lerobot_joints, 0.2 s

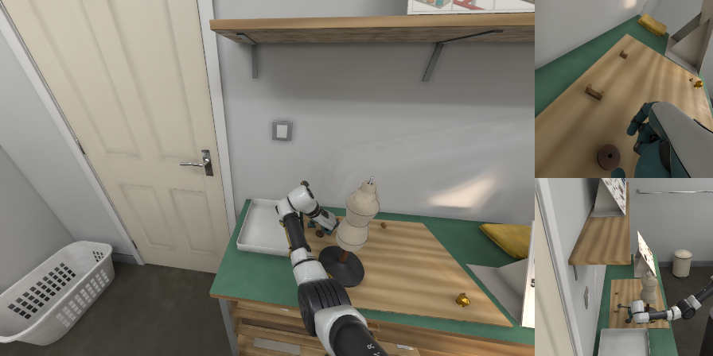R joints 51 -1 55 -40 -101 102, 610 -337 49, 17 -5 -98, -27 -96 0, 29, tips 16 17 107, 16 77 108, 6 44 74, -10 40 66, -21 39 60. Torso joints 289. Base. Camera 124 -18 612, 85 -15 -51, -17 -99 1
{"j1.pos": 51.2, "j2.pos": -0.9, "j3.pos": 54.8, "j4.pos": -39.6, "j5.pos": -100.7, "j6.pos": 101.8, "grip.pos": 30, "thumb_x.pos": 16.2, "thumb_y.pos": 16.6, "thumb_z.pos": 106.9, "index_x.pos": 16.4, "index_y.pos": 76.7, "index_z.pos": 107.8, "middle_x.pos": 6.2, "middle_y.pos": 43.6, "middle_z.pos": 74.1, "ring_x.pos": -10.0, "ring_y.pos": 40.0, "ring_z.pos": 65.9, "little_x.pos": -21.4, "little_y.pos": 38.8, "little_z.pos": 59.7, "t1.pos": 289.3, "forward.pos": 0.0, "left.pos": 0.0, "turn_left.pos": 0.0}

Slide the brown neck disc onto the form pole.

{"j1.pos": 51.6, "j2.pos": -0.7, "j3.pos": 50.9, "j4.pos": -39.1, "j5.pos": -98.3, "j6.pos": 103.8, "grip.pos": 30, "thumb_x.pos": 16.3, "thumb_y.pos": 16.4, "thumb_z.pos": 106.9, "index_x.pos": 16.4, "index_y.pos": 76.9, "index_z.pos": 107.8, "middle_x.pos": 6.2, "middle_y.pos": 43.7, "middle_z.pos": 74.2, "ring_x.pos": -10.1, "ring_y.pos": 40.1, "ring_z.pos": 65.1, "little_x.pos": -21.6, "little_y.pos": 38.9, "little_z.pos": 59.5, "t1.pos": 289.2, "forward.pos": 0.1, "left.pos": 0.0, "turn_left.pos": 0.0}
